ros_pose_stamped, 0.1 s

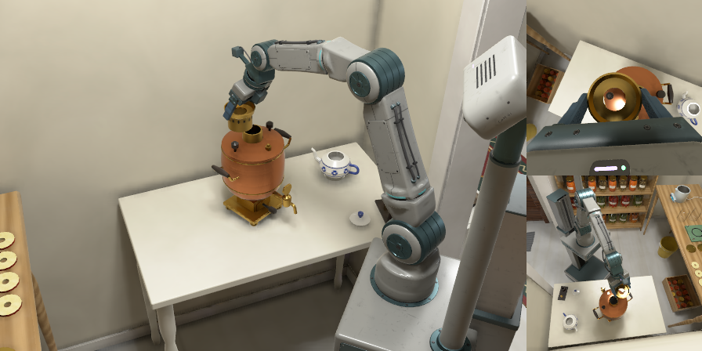R 605 -247 407, 44 -15 -88, -33 -94 0, 87. Base. Camera -27 1106 1356, 30 -72 -62, -92 -38 0
pose: {position: {x: 0.6054, y: -0.2469, z: 0.4068}, orientation: {x: 0.957, y: -0.163, z: 0.237, w: 0.039}}
gripper: {position: 0.0866}
base: {forward: 0.0000, left: 0.0000, turn_left: 0.000}

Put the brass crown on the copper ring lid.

pose: {position: {x: 0.5964, y: -0.2851, z: 0.3977}, orientation: {x: 0.956, y: -0.166, z: 0.239, w: 0.044}}
gripper: {position: 0.0767}
